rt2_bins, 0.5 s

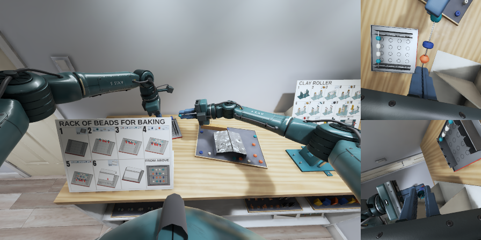R 592 -33 189, 24 93 -29, -14 -26 -96, 15. L 582 71 170, 2 -21 -98, -100 -7 0, 1. Base. Camera 114 -3 571, 76 -3 -65, -4 -100 0

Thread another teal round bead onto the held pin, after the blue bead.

0 127 139 125 128 128 128 227 128 128 128 128 128 128 255 128 128 128
